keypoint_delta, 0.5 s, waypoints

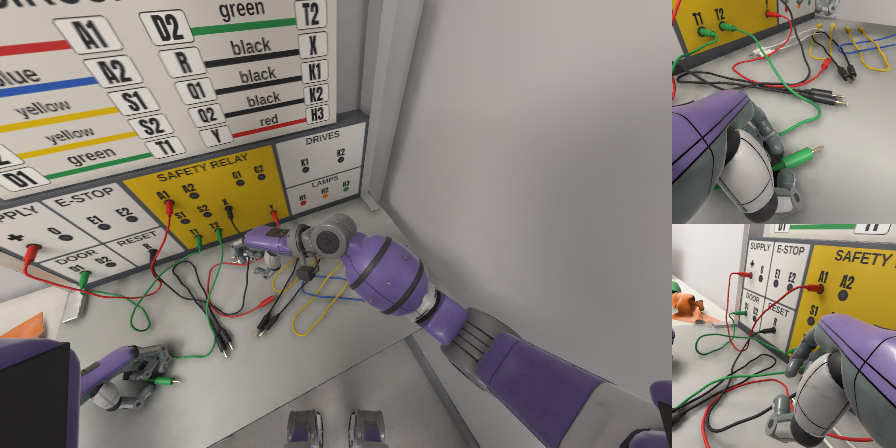R -189 446 226, -51 84 -21, -80 -37 46, 11, tips 17 28 107, 17 66 108, 6 43 74, -10 40 66. L -349 544 30, 52 85 -12, -24 1 -97, 9, tips 18 -30 107, 18 -65 108, 6 -43 74, -10 -41 68. Base. Head 0 52. Camera 1362, 0 79 62, 100 0 0

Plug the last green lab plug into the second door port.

Ri500500500m500500500r500500500 L504503498498501505496502496t500501500i500500500m500500500r500500499 B500500500
